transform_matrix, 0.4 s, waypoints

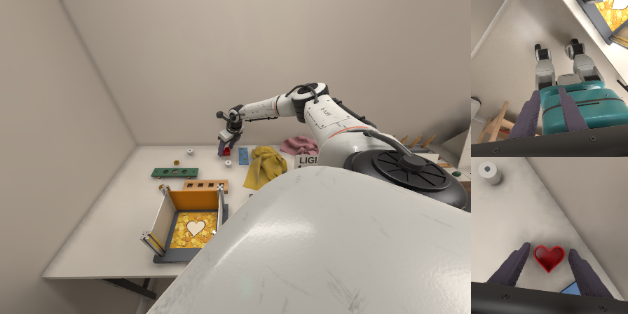R 559 -560 21, 34 -3 -94, -8 -100 0, 73. L 259 94 314, -34 0 -94, 0 -100 0, 34. Base. Head -53 42. Camera 120 -67 565, 45 -59 -67, -80 -60 0
right matrix: 0.938 -0.079 0.337 0.559 -0.073 -0.997 -0.029 -0.560 0.338 0.002 -0.941 0.021; gripper: 0.073
left matrix: 0.940 0.003 -0.341 0.259 0.002 -1.000 -0.002 0.094 -0.341 0.001 -0.940 0.314; gripper: 0.034
base: 0.000 0.000 0.000
head: -0.927 0.733

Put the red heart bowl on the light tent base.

right matrix: 0.938 -0.078 0.338 0.559 -0.072 -0.997 -0.029 -0.560 0.339 0.003 -0.941 0.019; gripper: 0.067
